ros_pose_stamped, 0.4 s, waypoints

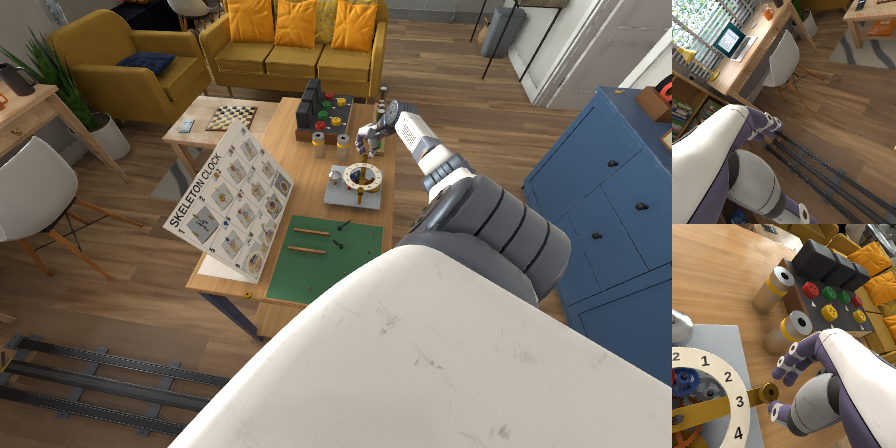R 480 -720 107, 0 0 -100, 98 -20 0, 22, tips 12 28 124, 24 65 125, 6 65 125, -10 41 66, -22 39 60. L 539 150 493, 0 0 -100, -100 0 0, 96, tips 15 12 123, 21 -106 124, 4 -106 125, -13 -107 122, -28 -104 102. Base. Head -52 55. Camera 95 -58 737, 36 -45 -82, -78 -62 0
right_pose: {position: {x: 0.4797, y: -0.7200, z: 0.1072}, orientation: {x: 0.775, y: 0.632, z: 0.000, w: 0.001}}
right_gripper: {position: 0.0223}
right_thumb: {thumb_x: 0.0122, thumb_y: 0.0279, thumb_z: 0.1241}
right_index: {index_x: 0.0236, index_y: 0.0651, index_z: 0.1253}
right_middle: {middle_x: 0.0062, middle_y: 0.0654, middle_z: 0.1252}
right_ring: {ring_x: -0.0097, ring_y: 0.0406, ring_z: 0.0663}
right_little: {little_x: -0.0215, little_y: 0.0389, little_z: 0.0599}
left_pose: {position: {x: 0.5393, y: 0.1498, z: 0.4927}, orientation: {x: 0.707, y: -0.707, z: 0.000, w: 0.000}}
left_gripper: {position: 0.0960}
left_thumb: {thumb_x: 0.0151, thumb_y: 0.0120, thumb_z: 0.1231}
left_index: {index_x: 0.0211, index_y: -0.1056, index_z: 0.1242}
left_middle: {middle_x: 0.0040, middle_y: -0.1062, middle_z: 0.1253}
left_ring: {ring_x: -0.0125, ring_y: -0.1069, ring_z: 0.1215}
left_little: {little_x: -0.0281, little_y: -0.1044, little_z: 0.1022}
base: {forward: 0.0000, left: 0.0000, turn_left: 0.000}
head: {pan: -0.901, tilt: 0.959}

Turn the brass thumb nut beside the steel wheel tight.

right_pose: {position: {x: 0.4929, y: -0.7044, z: 0.1072}, orientation: {x: 0.777, y: 0.630, z: 0.001, w: 0.000}}
right_gripper: {position: 0.0242}
right_thumb: {thumb_x: 0.0170, thumb_y: 0.0256, thumb_z: 0.1246}
right_index: {index_x: 0.0235, index_y: 0.0644, index_z: 0.1253}
right_middle: {middle_x: 0.0062, middle_y: 0.0655, middle_z: 0.1252}
right_ring: {ring_x: -0.0098, ring_y: 0.0406, ring_z: 0.0655}
right_little: {little_x: -0.0214, little_y: 0.0389, little_z: 0.0600}
left_pose: {position: {x: 0.5394, y: 0.1509, z: 0.4925}, orientation: {x: 0.707, y: -0.707, z: 0.000, w: 0.000}}
base: {forward: 0.0000, left: 0.0001, turn_left: 0.001}
